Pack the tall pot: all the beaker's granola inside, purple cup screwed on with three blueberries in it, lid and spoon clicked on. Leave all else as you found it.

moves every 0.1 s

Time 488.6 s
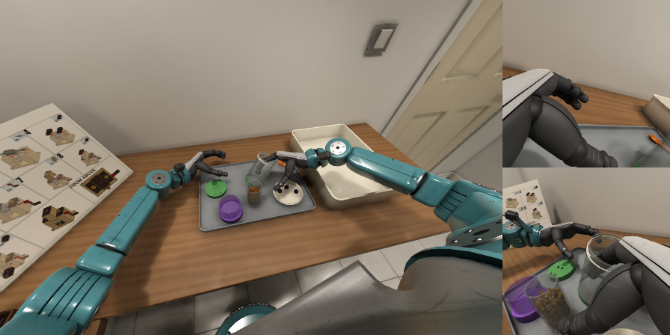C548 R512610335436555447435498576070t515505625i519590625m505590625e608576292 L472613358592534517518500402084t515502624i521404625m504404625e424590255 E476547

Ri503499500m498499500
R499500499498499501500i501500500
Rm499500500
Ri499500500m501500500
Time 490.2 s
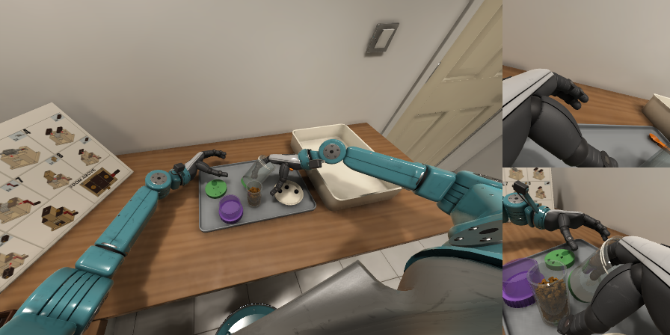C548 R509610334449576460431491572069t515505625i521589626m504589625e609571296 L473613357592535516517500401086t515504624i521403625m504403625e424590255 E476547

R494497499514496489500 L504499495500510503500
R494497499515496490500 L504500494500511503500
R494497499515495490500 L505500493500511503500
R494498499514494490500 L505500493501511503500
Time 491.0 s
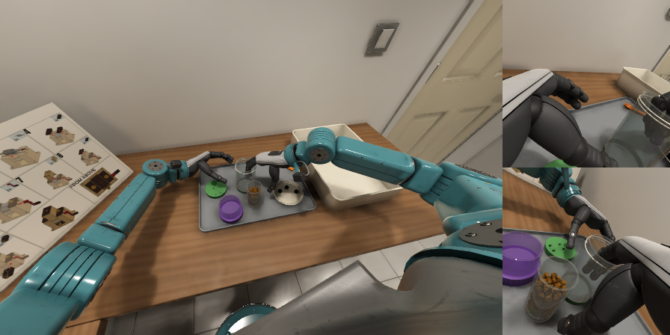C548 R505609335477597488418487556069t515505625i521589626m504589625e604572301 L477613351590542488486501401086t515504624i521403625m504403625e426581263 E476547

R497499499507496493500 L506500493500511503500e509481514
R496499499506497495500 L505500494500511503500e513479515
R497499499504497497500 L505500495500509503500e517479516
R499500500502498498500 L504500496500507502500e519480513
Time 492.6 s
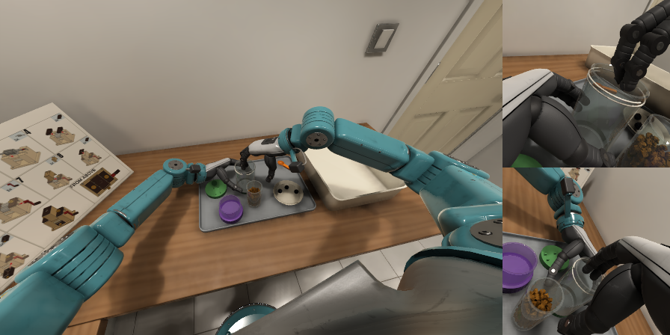C548 R502597335486599497414489550069t515505625i521589626m504589625e598570307 L492617342584547471468500405073t515498625i521410625m504409625e429577266 E476547

R500488500 Lt500496500i500506500m500505500
Lt500496500i500506500m500505500
Lt500496500i500500501m500505500
Lt500496500i500499500m500505500
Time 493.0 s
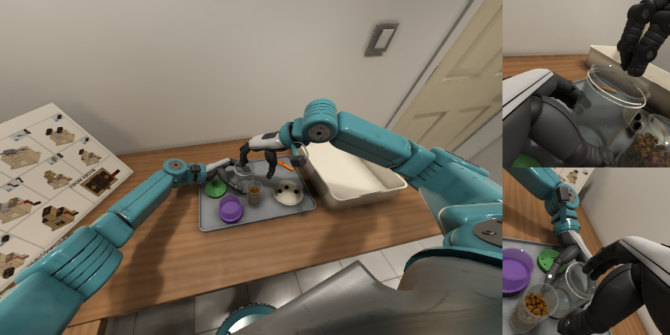C548 R502594335486599497414489550069t515505625i521589626m504589625e598569308 L492617342584547471468500405063t515493624i521415626m504416625e429577266 E476547

Lt500499500i500501500m499500500
Lt500489500i500509500m500503500
Lt501479498i500515499m500507499
Lt502471496i499519498m501510498
hold
Lt502471496i499520497m500511498
hold
R501499500
R503494501496501503500
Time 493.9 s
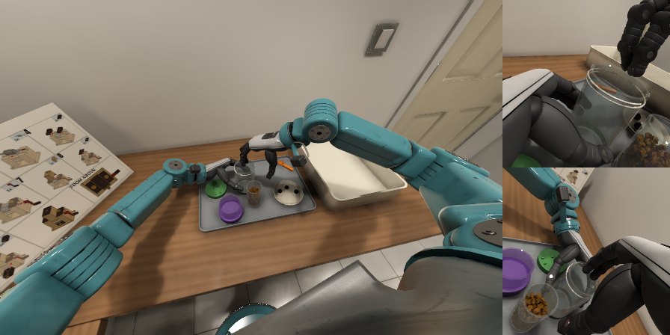C548 R503593335486599496414489550069t515505625i521589626m504589625e598569308 L492617342584547471468500405060t515491625i521418626m504417625e429577266 E476547

R506489501492503506500 L500499501
R509490501489504508500 L498495504500497500500
R510495501487504509500 L497492508500494500500
R510499501485505510500 L495493512500489500500
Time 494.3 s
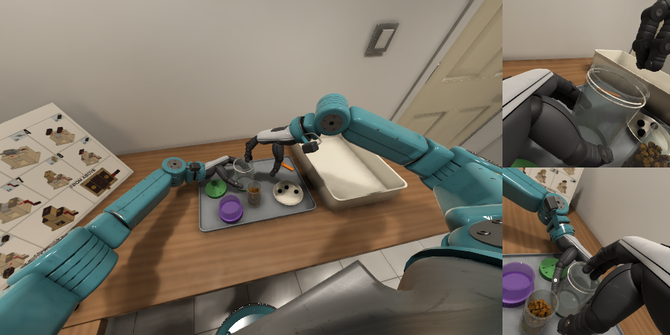C548 R506590335473594481419489557069t515505625i521589626m504589625e603566305 L491615345585547476473500404060t515491625i521418626m504417625e427577266 E476547

R510502502485505510500 L493496517500485501500
R509505501485505510500 L492499519500482500500e486500496
R508508501485505510500 L492500520500481500500e488499497
R507513501486505510500 L493501519500482500500e492498499
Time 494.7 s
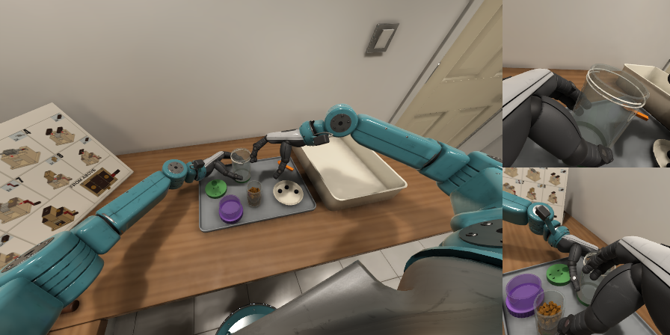C548 R509592335458583464425491565069t515505625i521589626m504589625e609564301 L488614354588547499499500400060t515491625i521418626m504417625e422577264 E476547

R506519501486505509500 L493501519500483500500
R504525500486505509500 L494502516500486500500
R503529500485505510500 L496503512501489500500
R503532500486505510500 L498505506501493500500
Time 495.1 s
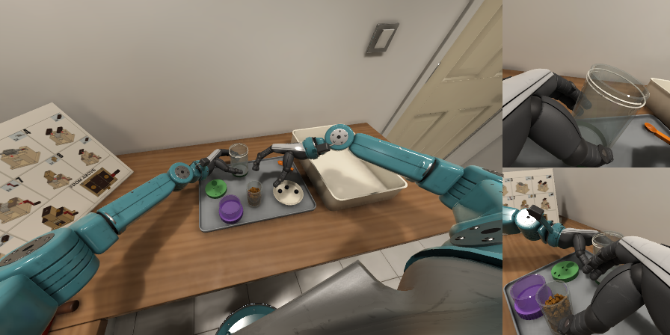C548 R510602334445567451431496572069t515505625i521589626m504589625e610569296 L486615360587547516518500402060t515491625i521418626m504417625e421575265 E476547

R502531500487504509500e495521490 L499505502500497500500
R501525499489503508500e494518492 L500504501
R501518500491503506500
R501510500
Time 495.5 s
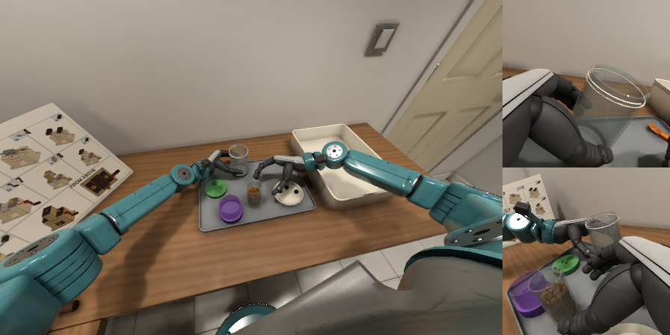C548 R510611334436553445435500576069t515505625i521589626m504589625e608577292 L486617361587547517519500402060t515491625i521418626m504417625e422576265 E476547

Lt501471495i500519497
R500500500
hold
R499501499
R493503494
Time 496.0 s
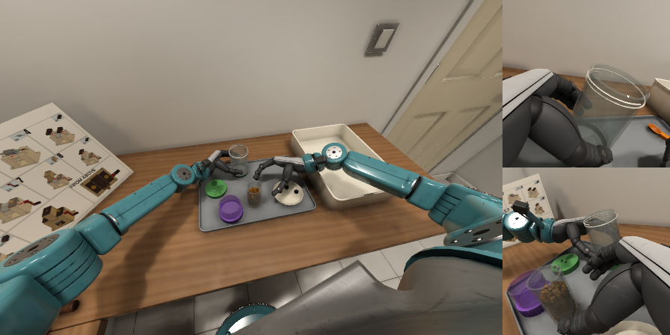C548 R510612334436553445435500576069t515505625i521589626m504589625e607578292 L486617361587547517519500402059t515491624i521418625m504417625e422576265 E476547

R486505489
R483506486
R484506486t500502500i500498500m500497500
R487505488t500507500i500492500m500492500
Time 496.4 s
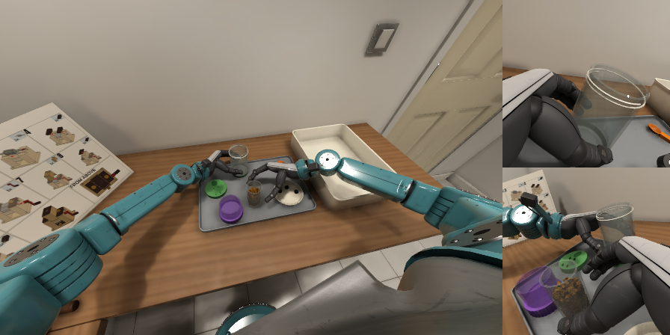C548 R504614329436553445435500576069t515505625i521589626m504589625e606580292 L486617361587547517519500402059t515491624i521418625m504417625e422576265 E476547

R491502492t500511500i500489500m500488500
R495500496t500511500i500489500m500488500
Rt500510500i500488500m500488500
Rt500510500i500488500m500488500
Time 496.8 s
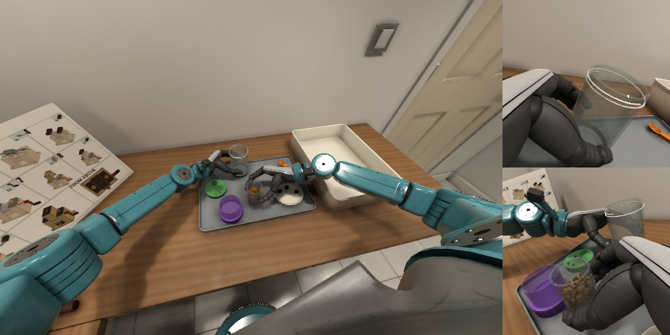C548 R502614326436553445435500576044t516516625i521576626m504575626e605581292 L486617361587547517519500402059t515491624i521418625m504417625e422576265 E476547

Rt500499500i500499500m500500499
Rt500506499i500499499m500500499
Rt500512497i500496498m500499498
Rt500514497i500493498m500497499
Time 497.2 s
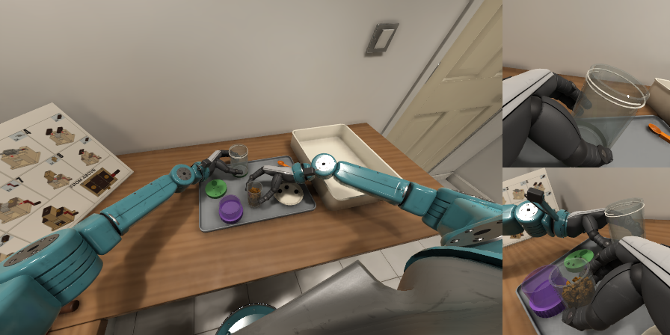C548 R502614326436553445435500576043t516517625i521574625m504575625e605581292 L486617361587547517519500402059t515491624i521418625m504417625e422576265 E476547

Rm500496499
Rt501513498i500490499m500493499
hold
hold
hold
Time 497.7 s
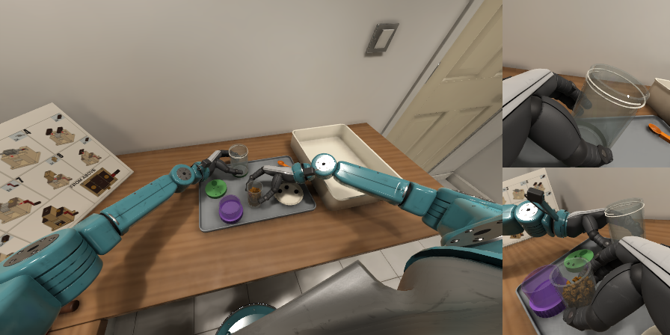C548 R502614326436553445435500576042t515517624i521574626m504574625e605581292 L486617361587547517519500402059t515491624i521418625m504417625e422576265 E476547

R500487501
R499473502501500500500
R498462507507500499500
R497456512513500499500
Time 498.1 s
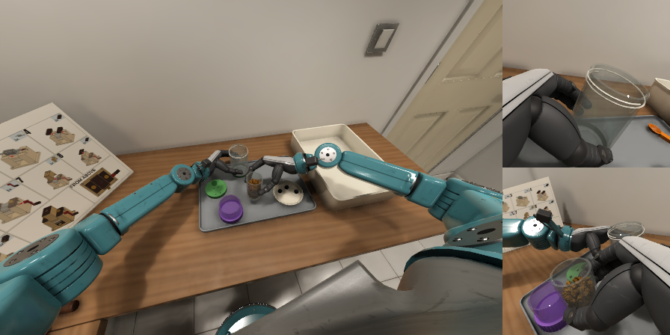C548 R501603329436557449435495576042t515517624i521573626m504574626e607576294 L486617361587547517519500402059t515491624i521418625m504417625e422576265 E476547

R495453516519500499500
R494453520521500499500
R493458524523500498500
R492465528523500498500
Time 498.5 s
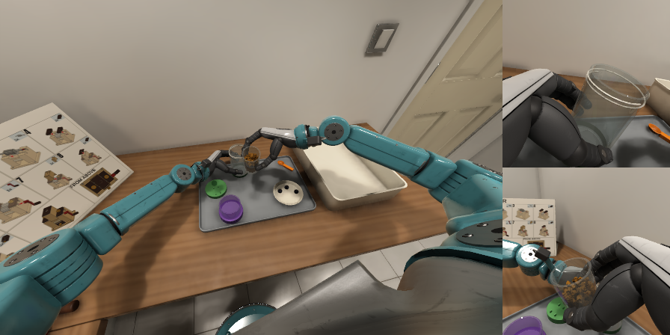C548 R499585338438572469434474570042t515517624i521573626m504574626e607569300 L486617361587547517519500402059t515491624i521418625m504417625e422576265 E476547

R490475534523500499500
R489483539523500499500
R488492543523500498500
R488499546523500498500
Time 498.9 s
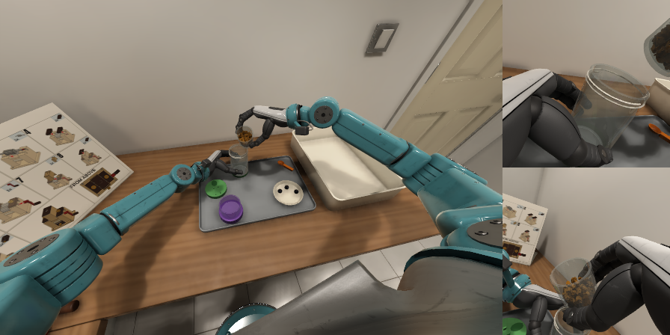C548 R494579356440580494433453558042t515517624i521573626m504574626e598572306 L486617361587547517519500402059t515491624i521418625m504417625e422576265 E476547

R487504547523500498500
R488508544522500498500
R490509535518501499500
R494508525513501500500
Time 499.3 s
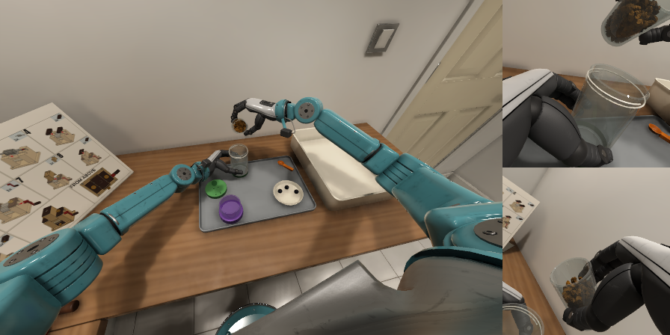C548 R489582374441579517432440543042t515517624i521573626m504574626e587576311 L486617361587547517519500402059t515491624i521418625m504417625e422576265 E476547

R497504514
R499502505502500500500
hold
hold
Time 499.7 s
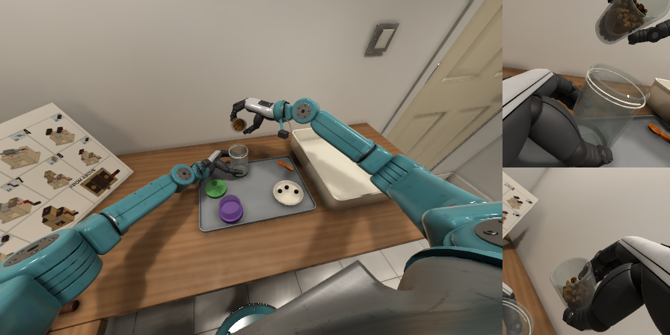C548 R488583376441578520432439540042t516517624i521573626m504574626e585577312 L486617361587547517519500402059t515491624i521418625m504417625e422576265 E476547

hold
hold
hold
R501499500
hold
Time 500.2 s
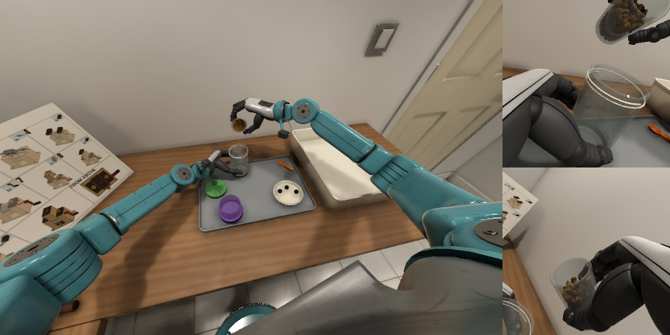C548 R488583376441578520432439540042t516517624i521573626m504574626e585577312 L486617361587547517519500402059t515491624i521418625m504417625e422576265 E476547

hold
R500500500
hold
R500502499503500499500 Lt503471496i499519497
R500505498508500499500e506501497
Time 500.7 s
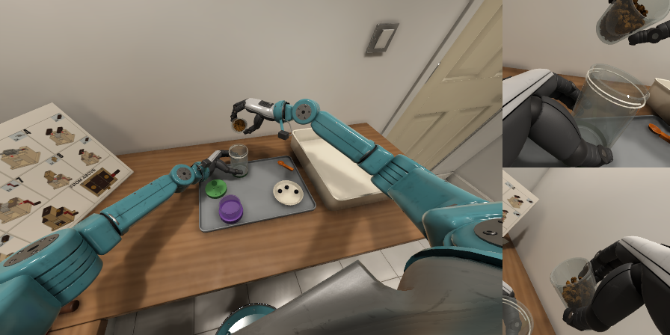C548 R489583376442578522432438538042t516517624i521573626m504574626e585577311 L486617361587547517519500402059t515492624i521418625m504417625e422576265 E476547

R500508497513500499500
R500510496516500499500t502513498i499491498
R500510495518500498500
R500510495518501498500
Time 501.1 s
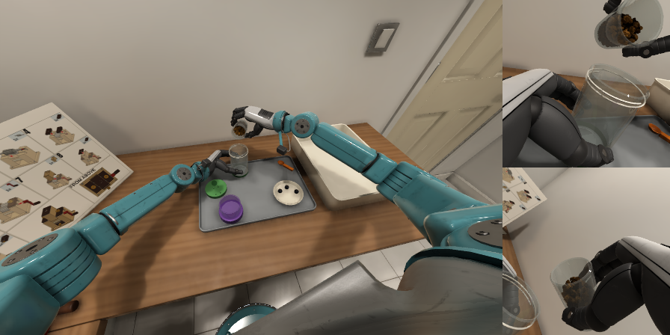C548 R489587375443572540431432523042t517516624i521573625m504573625e588579308 L486616361587547517519500402059t516492624i521418625m504417625e422576265 E476547

R499508496517500499500
R499507496517500499500
R500505495516500499500
R500502495514500499500
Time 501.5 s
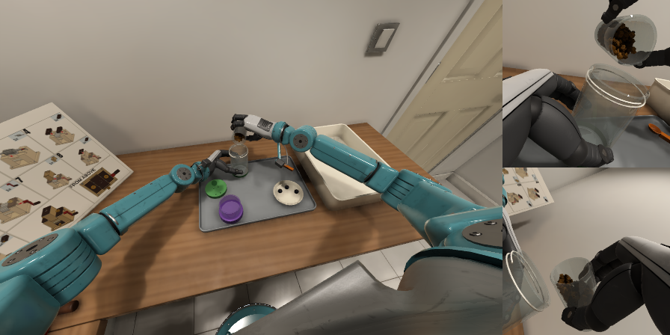C548 R489589374444561556430429506042t517516624i521573625m504573625e590582305 L486616361587547517519500402059t516492624i521418625m504417625e422576265 E476547

R499499495513500499500
R499499495512500499500t499514498 Lt501470495m501510498
R500499495512500499500
R500497496512500499500
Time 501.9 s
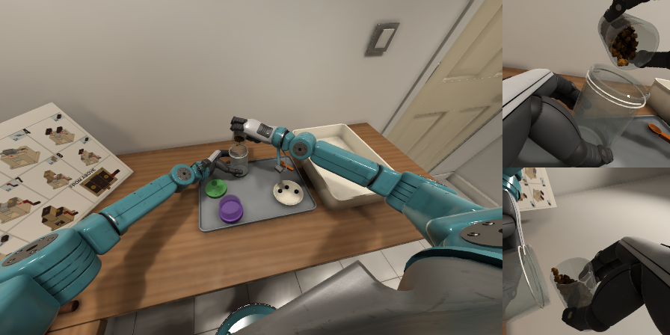C548 R488588372445550567429430494042t516516624i521573625m504573625e592582304 L486616361587547517519500402059t515492624i521418625m504417625e422576265 E476547

R499497496512500499500
R499497495512500499500
R500498495512500499500
R500499495512500498500
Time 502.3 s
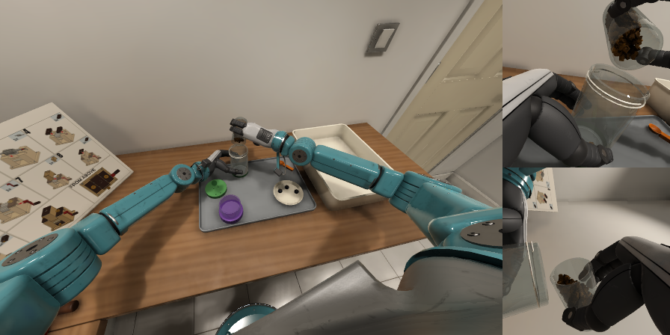C548 R488587370445538574428433482042t516516624i521573625m504573625e594581303 L486616361587547517519500402059t515492624i521418625m504417625e422576265 E476547

R499498495513500498500
R499499495512500499500
R500499495512500499500
R500499495512500499500
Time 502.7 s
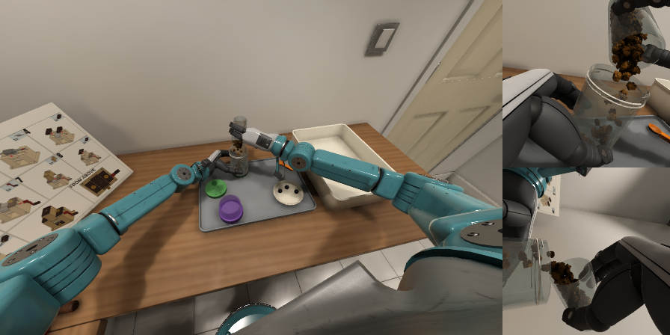C548 R488586369446525580427439470042t516516624i521573625m504573625e594581303 L486616361587547517519500402059t515492624i521418625m504417625e422576265 E476547

R499499494512500499500
R499500494512500499500 Lt502469495i500521497m500512498
R500501495512500499500e501497502
R500501495512500499500e500496502
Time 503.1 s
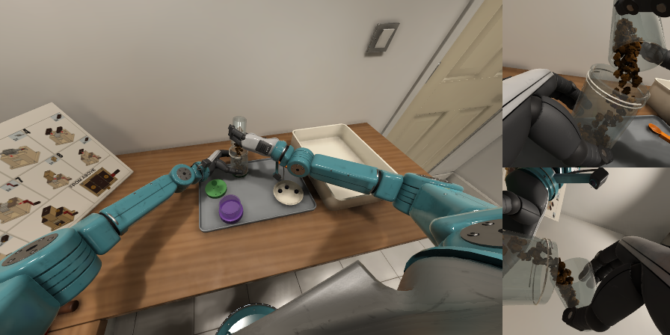C548 R488585366446511584426446460042t516516624i521573625m504573625e595581303 L486616361587547517519500402059t515492624i521418625m504417625e422576265 E476547

R500500496512500499500e499499501
R499500495510499499500
R499501497507500499500
R500500499
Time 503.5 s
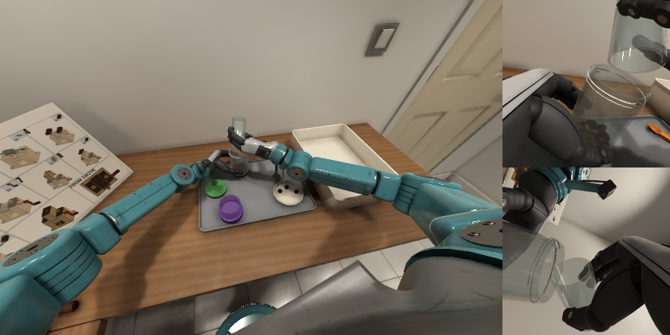C548 R488585365446501584425453453042t516516624i521573625m504573625e594581303 L486617361587547517519500402059t515492624i521418625m504417625e422576265 E476547

R500500499501500500500
hold
hold
hold
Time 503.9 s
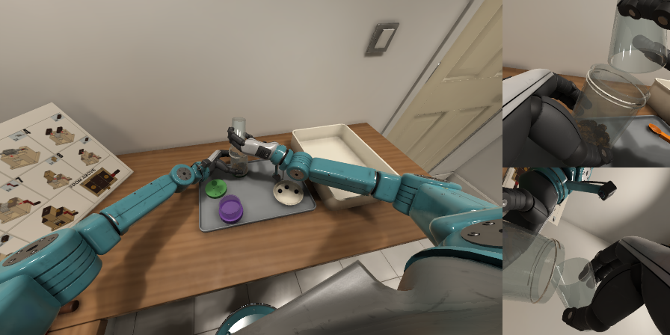C548 R488585365446501584426453453042t516516624i521573625m504573625e594581303 L486617361587547517519500402059t515492624i521418625m504417625e422576265 E476547

hold
hold
hold
R501497505490500501500
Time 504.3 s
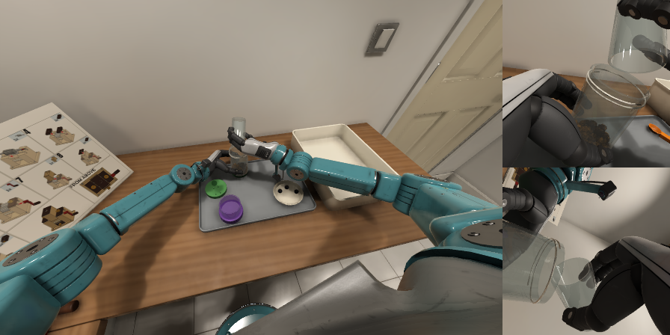C548 R488585365446502584426452453042t516516624i521573625m504573625e594581303 L486617361587547517519500402059t515492624i521418625m504417625e422576265 E476547

R501495510478500502500
R501493513470500503500
R501493514465500503500
R501494514463500503500
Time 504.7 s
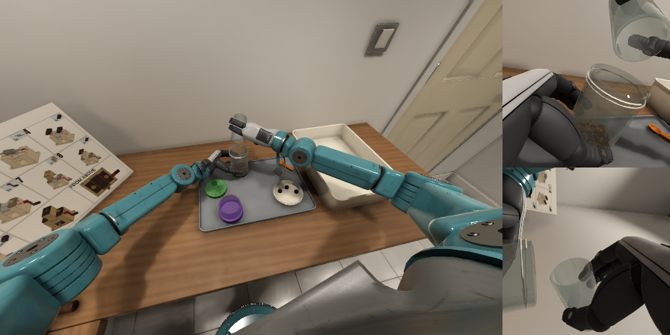C548 R488583370446537575428434480042t516516624i521573625m504573625e594581303 L486617361587547517519500402059t515492624i521418625m504417625e422576265 E476547

R501497513463500503500
R502499513462500503500
R502497513462500503500
R502492511463500503500
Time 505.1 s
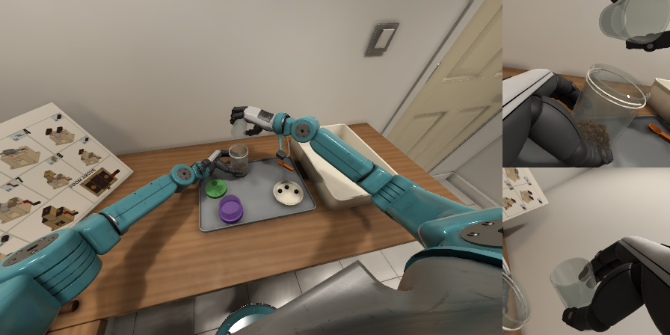C548 R488583374443569545430430518042t516516624i521573625m504573625e586586304 L486617361587547517519500402059t515492624i521418625m504417625e422576265 E476547

R502488506464500503500
R505484489465500503500
R509483471467500502500
R514489455469500502500 L500500499
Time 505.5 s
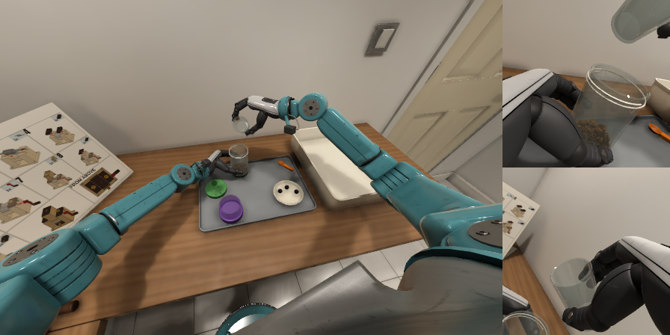C548 R491577366441580507432445550042t516516624i521573625m504573625e586581309 L486617361587547517519500402059t515492624i521418625m504417625e422576265 E476547

R516499446470501503500
R515515444470500503500
R514529447469500503500
R512542455469499503500
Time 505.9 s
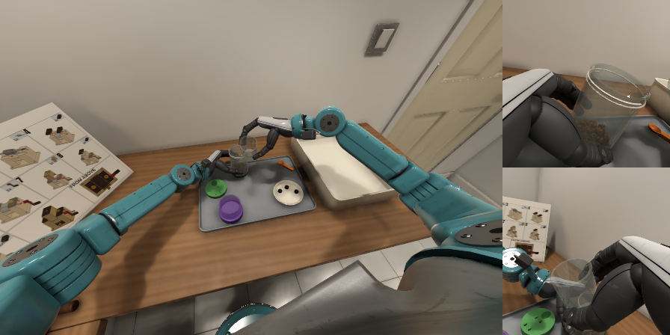C548 R498585342438574474435470569042t516516624i521573625m504573625e598580300 L486617361587547517519500402059t515492624i521418625m504417625e422576265 E476547

R510550462470499502500
R509553468472500502500
R508550472475500502500
R506542480483500501500
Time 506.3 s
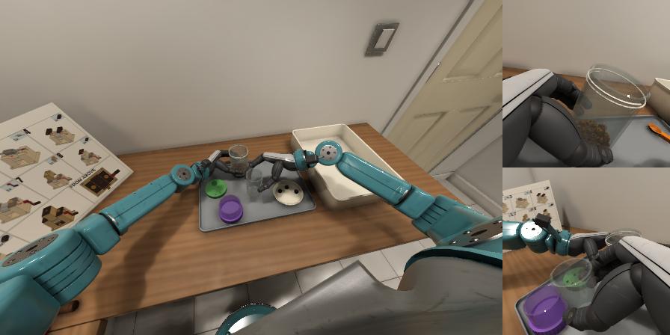C548 R501605328436556448435496576042t516516624i521573625m504573625e603586289 L486617361587547517519500402059t515492624i521418625m504417625e422576265 E476547

R503532488491499500500
R501523495496499500500
R500516499
hold
